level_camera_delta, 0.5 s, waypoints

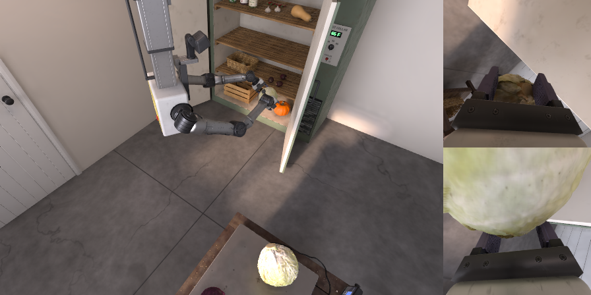R 401 1121 1464, 47 67 57, 68 -69 25, 66. L 354 1114 1635, 72 68 -14, 70 -69 20, 65. Base. Camera 1295, 0 74 67, 100 -1 0

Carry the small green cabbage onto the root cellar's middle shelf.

R497491515506502501498 L504496484497503499499 B504502507
